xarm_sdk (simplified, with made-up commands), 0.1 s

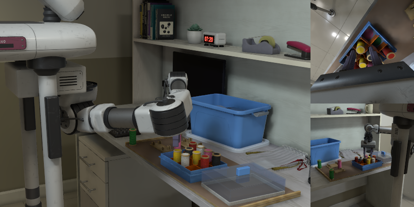R 603 -28 116, 1 0 -100, 61 79 1, 41. Base. Camera -170 -1272 579, 47 86 -22, 88 -48 1
arm.set_servo_cartesian([602.8, -27.7, 116.5, 179.6, 0.3, 142.6])
arm.set_gripper_position(317)
base.move(0.0, 0.0, 0.0)

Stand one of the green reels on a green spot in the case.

arm.set_servo_cartesian([600.4, 8.7, 120.3, 179.7, 0.2, 142.7])
